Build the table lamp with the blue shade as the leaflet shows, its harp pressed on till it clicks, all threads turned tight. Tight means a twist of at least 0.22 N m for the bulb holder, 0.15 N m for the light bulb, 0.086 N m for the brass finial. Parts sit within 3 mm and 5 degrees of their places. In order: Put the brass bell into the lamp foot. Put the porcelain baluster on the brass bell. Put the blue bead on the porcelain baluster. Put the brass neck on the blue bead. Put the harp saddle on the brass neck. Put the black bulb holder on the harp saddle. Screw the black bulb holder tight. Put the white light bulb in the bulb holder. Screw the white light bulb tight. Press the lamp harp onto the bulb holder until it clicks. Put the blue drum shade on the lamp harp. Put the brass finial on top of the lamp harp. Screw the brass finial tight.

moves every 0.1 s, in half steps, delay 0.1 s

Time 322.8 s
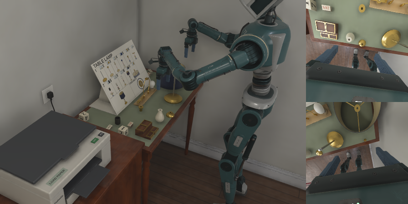C532 R570716759499600500550500586110e639690758 L522728667500600501550500586110e550681597

hold
B501499504
B505498513
B510496526
B516494539
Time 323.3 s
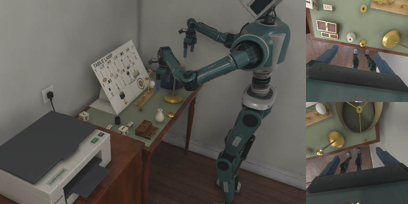C532 R566715758499600500548500588110e637690759 L521728665500600501548500588110e550681596

B520492551
B524490561
B527490569
B529489575
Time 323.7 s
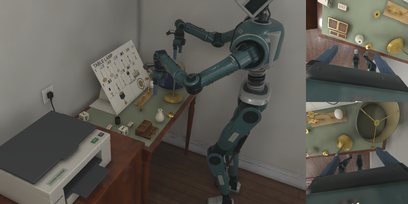C532 R544716750499600500534500594110e617690761 L514728650500600501534500594110e553681588

B530489578
B531489579
B530489577
B529489573
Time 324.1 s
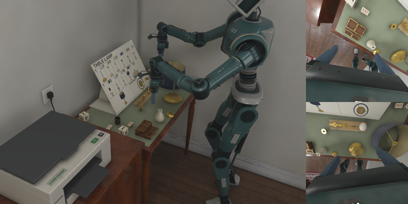C532 R515716731499600500512500599110e584690759 L508728628500600501512499599110e560681576

B526490567
B522491558
B518493548
B514495536
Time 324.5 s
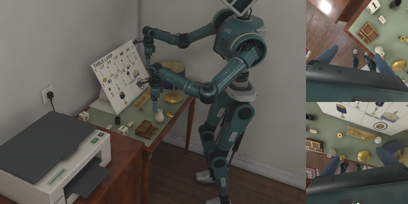C532 R494716710500600500492500600110e551689749 L507728607500600501492499600110e570681566

B509497523
hold
hold
hold
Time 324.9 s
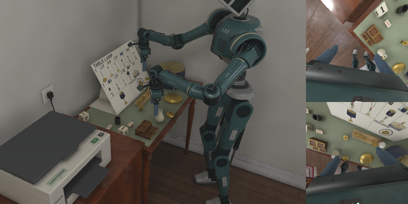C532 R490716705499600500488500599110e546689747 L508728603500600501488499599110e572681564

R511508492500490497462e499496506 B500500501
R522518483501478492500e496490511
R540530473503464488500e492482513
R554538465505450484500e488476511
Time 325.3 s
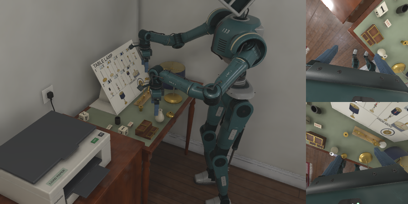C532 R493718702503600501477500597095e546689747 L508729602500600500488500599110e573681564

R568548454509436478500e483470500
R576556448513428478500e474464485
R581562448518424477500e471462467
R581562448520422480500e468462447
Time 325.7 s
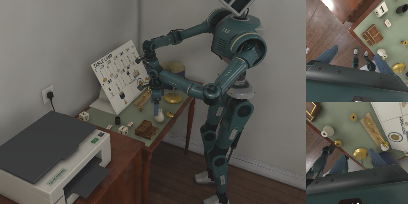C532 R508729692515598514435499576072e542683748 L508728602500600500488500599110e573681564

R577562450522420483500e469466428
R576562451526420485500e483488413
R573564451527422490500e492500399
R571566447528422494500e506512394
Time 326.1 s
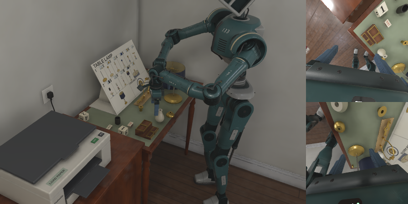C532 R524742682511591540404500528072e536677733 L508728602500600500488500599110e573681564

R566566448527420500500e519522391
R563568448528420504500
R559570449526422508500
R553572451526424511500
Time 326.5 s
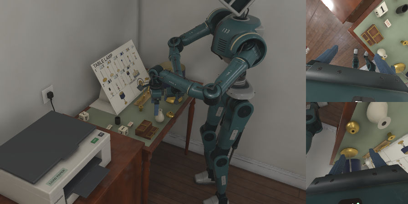C532 R537757671482580557404500470072e540681710 L508728602500600500488500599110e572681564

R536570461521432512500
R520566473517442512500e555544457
R501550492510458510500e538544491
R492534503506470508500e521534512
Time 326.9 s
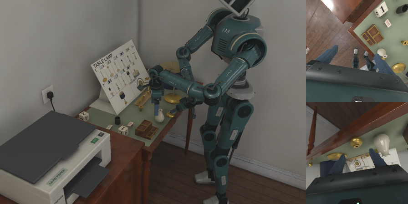C532 R543771664450569552428501431072e552690694 L508728602500600500488500599110e573681564

R489520508e508520517
R492512506e504514515
R494506505500500500500e501508512
hold
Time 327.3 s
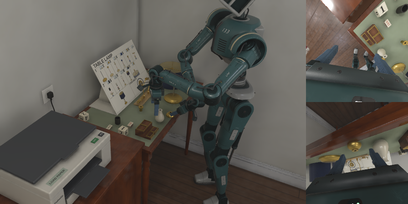C532 R541775665444567549435500424072e555695696 L508728602500600500488500599110e573681564

hold
hold
R499506508
R496512518
R487522527e501512524
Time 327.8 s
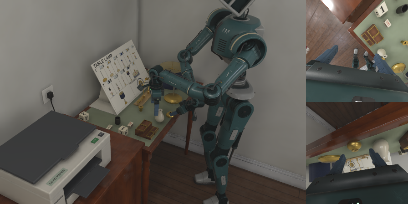C532 R541776666443567549435500424072e555696697 L508728602500600500488499599110e573681564

R479530528e504518529
R473536527e506518525
R471534524
R477526520
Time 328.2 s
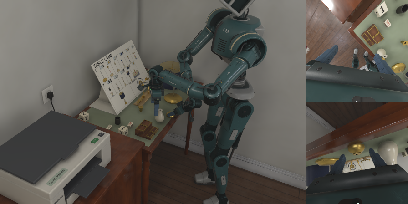C532 R536782672444567549435500424072e556700703 L508728602500600500488500599110e573681564

R485516514
R494508505e504506509
hold
hold
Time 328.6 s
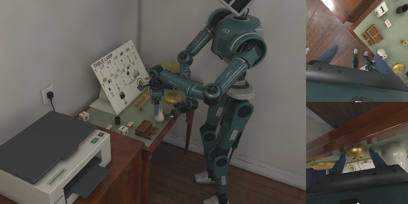C532 R534785674443567549435500424072e556701704 L508728602500600500488500599110e573681564

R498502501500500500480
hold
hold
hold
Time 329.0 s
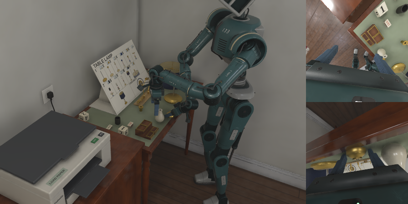C532 R534785674443567549435500424060e556701704 L508728602500600500488500599110e573681564

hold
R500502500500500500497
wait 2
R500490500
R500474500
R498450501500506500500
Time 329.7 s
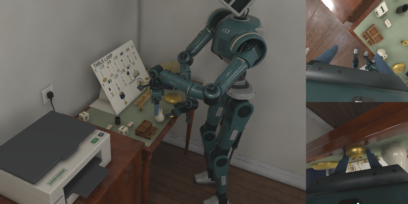C532 R534785674443567549435500424054e556701705 L508728602500600500488500599110e573681564

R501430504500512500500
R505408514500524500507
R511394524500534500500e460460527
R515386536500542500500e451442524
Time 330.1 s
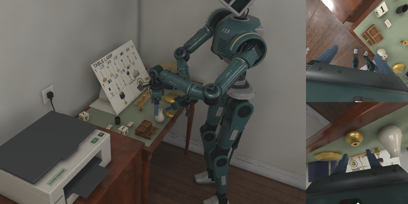C532 R534771676448567553429499430054e550696709 L508728602500600500488499599110e573681564

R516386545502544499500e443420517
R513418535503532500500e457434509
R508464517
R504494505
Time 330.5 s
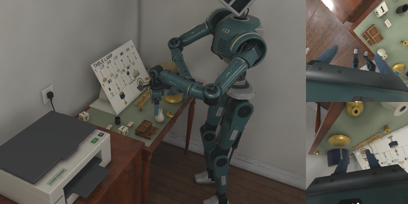C532 R538749683464567565412499452051e539682713 L508729602500600500488500599110e573682564

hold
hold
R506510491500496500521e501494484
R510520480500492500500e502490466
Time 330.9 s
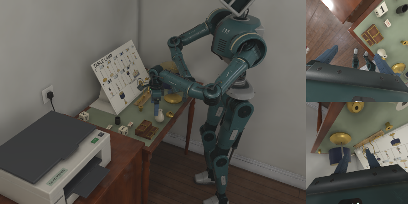C532 R538748683464567565412499453051e539682713 L508728602500600500488500599110e572681564

R517534465500484500500e510496450
R521548454500480500500e524512445
R527562443500474500500
R528572437499470498500
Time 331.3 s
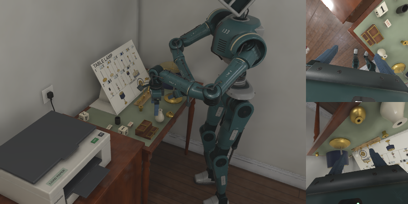C532 R541755677458567562417499444072e542682704 L508728602500600500488500599110e572682564

R519574448499472498500
R505568466500476500500e543544481
R493550488500482500500e526538505
R490532503499488498500e510526517
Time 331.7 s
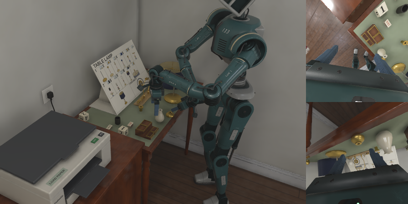C532 R544772666446566552430500428072e553692695 L508728602500600500488500599110e572682564

R489518508e502514519
R492510506e504512515
R495504504e504510512
R498504504e503510510
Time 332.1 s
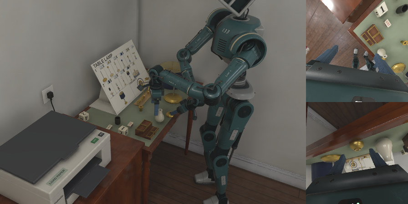C532 R542775667445567550433500426072e553695697 L508728602500600500488499599110e572681564

hold
hold
hold
R492508506501498502500
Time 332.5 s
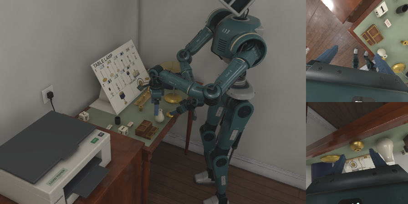C532 R542776668445567550433500426072e554696699 L508728602500600500488500599110e572682564

R484520512
R474536522e508520521
R466542528e510524530
R469538528
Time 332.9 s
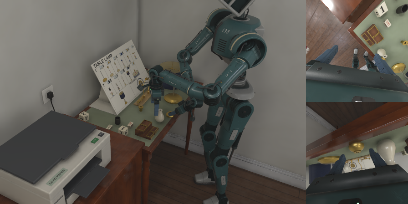C532 R539779670444566550434500425072e555698700 L508728602500600500488499599110e572682564

R477526520
R490514510
hold
hold
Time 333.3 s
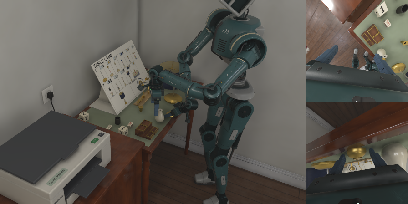C532 R534785674444566550434500425072e556700703 L508728602500600500488500599110e572682564

R500502500499500498478
hold
R500502500500500500500
hold
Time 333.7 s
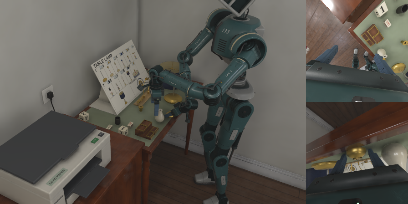C532 R534785674444567549434500425061e556700704 L508728602500600500488500599110e572682564

hold
hold
R500502500500500500496
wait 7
R500488500
R500472500
R498448501500506500500
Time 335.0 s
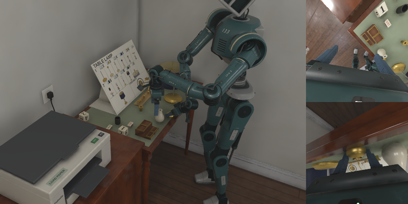C532 R534785675444567549434500425053e555700704 L508728602500600500488500599110e572682564

R502428506500514500500
R506408515500524500500
R513394528500534500500e459458528
R516386538500540500500e451438524
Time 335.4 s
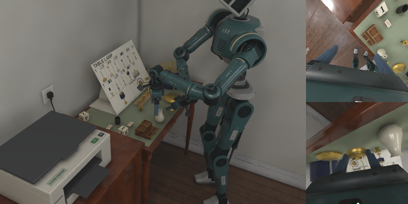C532 R535770676449567554427499431053e549695708 L508728602500600500488499599110e572682564

R519384548503542500500e444416519
R522388556503544500500e443400520
R523392565502544499500e447390527
R523398575502544499500e456386538
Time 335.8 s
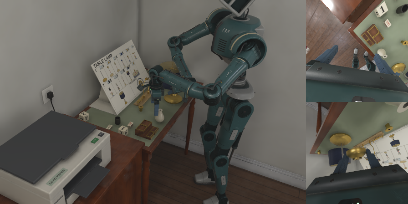C532 R539744687468567567409499458053e535673715 L508729602500600500488500599110e572682564

R521410582502542499500e466382545
R516438582502536499500e479398546
R513466578502532499500e489420546
R507490562502524499500e497460540
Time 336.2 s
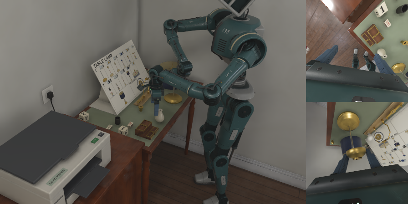C532 R543729701485568572402499481053e530655723 L508728602500600501488499599110e572681564

R502500543502516499500e500486530
R501508522
R500510507
R500508500
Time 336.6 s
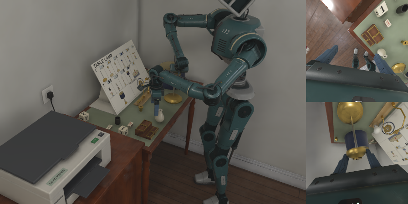C532 R544728711495567574400500493053e530650730 L508729602500600500488500599110e572682564

hold
hold
hold
R500500510
R500502523501502502500
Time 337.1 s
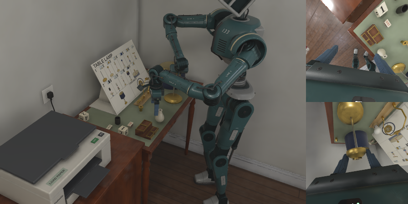C532 R544729711495567574400500493053e530651730 L508728602500600500488500599110e572682564

R498502544
R497502557501500502500
R497506557
R499512546
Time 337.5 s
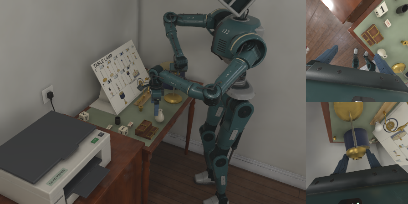C532 R544730719495567574400499494053e530650736 L508728602500600500488499599110e572682564

R497522527
R498530511
R500534503
R500538500
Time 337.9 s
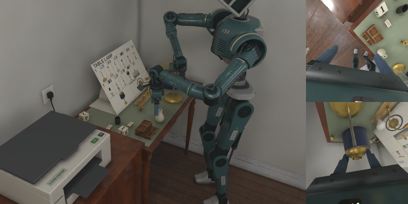C532 R544734725495566575400499494053e531651741 L508728602500600500488500599110e572682564

R502552499
R502570499
R500586500
R500596500e516578485
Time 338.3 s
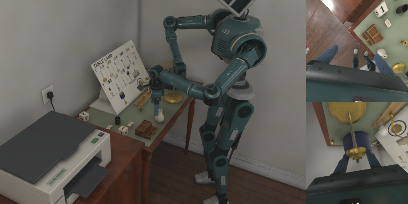C532 R544745725495566575400499494053e532659738 L508728602500600500488500599110e572682564

R500600497e526590495
R502600499e532590499
R500590500e531576495
R500574500e531566495
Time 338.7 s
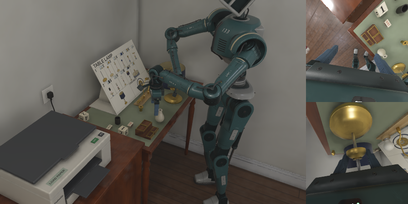C532 R544766725495566575400499494053e536677736 L508728602500600500488500599110e572682564

R502552499e525546497
R502534499
R500516500
R500506500
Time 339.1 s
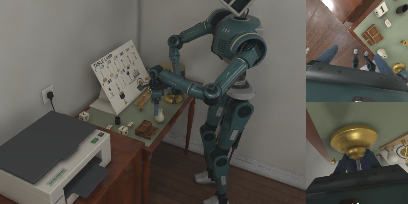C532 R544778725495566575400499494053e541687735 L508728602500600500488500599110e572681564

hold
hold
R500504500498500501518
hold
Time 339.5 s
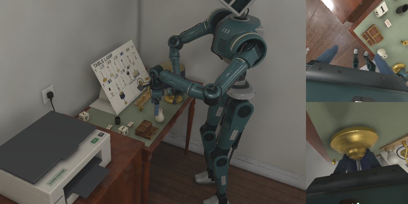C532 R544778725495566575400499494053e542687735 L508728602500600500488500599110e573681564

hold
hold
hold
hold
hold
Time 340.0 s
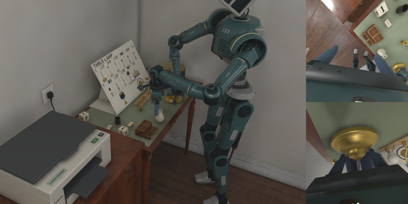C532 R544778725495566575400499494072e542687734 L508728602500600500488499599110e573681564

hold
R500492490
R501480474498498501500
R499462456497490500500
R498448437494476499476
R488440414488452497500
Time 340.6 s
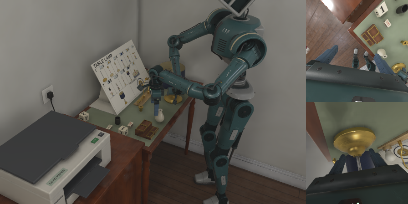C532 R544774720492567574400499491071e540686733 L508728602500600500488500599110e572681564

R478436397482432493500
R472438386480422490500e473438450
R469442381482420489500
R465446376485418486500
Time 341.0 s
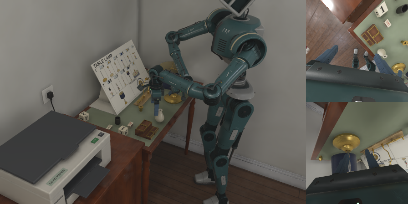C532 R540761700467576556414499449047e535676724 L508728602500600500488500599110e572681564

R464452375487418482500
R464458375488420481500
R461468380491422482500
R459494398494430482500e497464480
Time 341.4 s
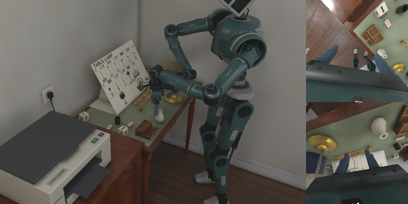C532 R532751674452585523457500410047e532662717 L508728602500600500488500599110e572682564

R460516423496440485500
R471530454499456488500
R481530482498470491500
R490524497499484496500
